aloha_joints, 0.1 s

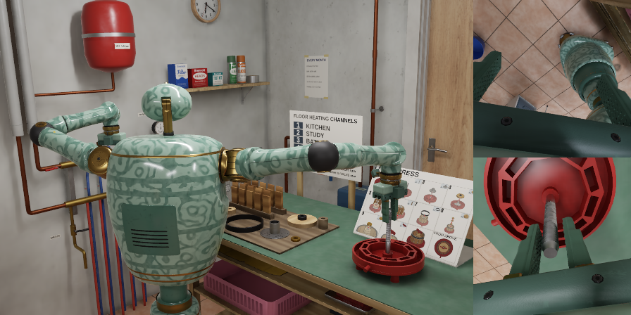R joints 72 124 -81 84 -106 97 -112, 114 -726 180, 0 -1 -100, 67 -74 1, 26. L joints 156 73 -132 117 153 -122 81, 361 376 295, 0 0 -100, 0 -100 0, 110. Torso joints 382. Base. Camera -1390 -565 714, 95 22 -21, 22 -98 -3
[2.722, 1.271, -2.309, 2.035, 2.678, -2.127, 1.415, 1.00, 1.250, 2.165, -1.415, 1.461, -1.847, 1.685, -1.955, 0.23, 0.382, 0.000, 0.000, 0.000]

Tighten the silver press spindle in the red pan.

[2.723, 1.271, -2.309, 2.035, 2.678, -2.127, 1.415, 1.00, 1.249, 2.165, -1.414, 1.460, -1.847, 1.686, -1.953, 0.23, 0.382, 0.000, 0.000, 0.000]
